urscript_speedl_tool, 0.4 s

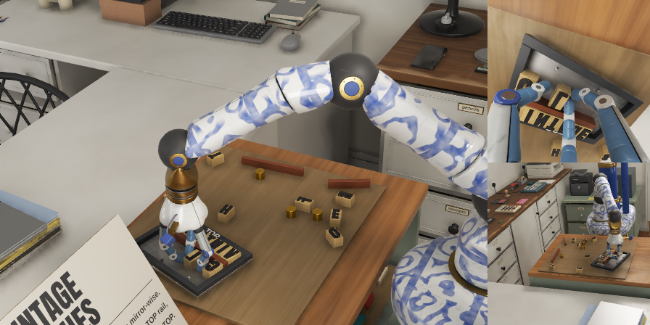R -156 952 1153, -3 100 4, -71 -5 70, 26, tips 0 -39 146, 10 7 147, -9 6 147. Base. Camera 988, -2 54 84, 100 5 0

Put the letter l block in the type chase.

speedl(in_tool([-0.001, 0.001, -0.002, 0.13, 0.01, 0.01]), a=5)
rq_move(216)
set_thumb([0.000, 0.005, 0.000])
set_index([0.000, 0.000, 0.000])
set_middle([-0.001, -0.001, -0.003])
set_base([0.000, 0.000, 0.000])
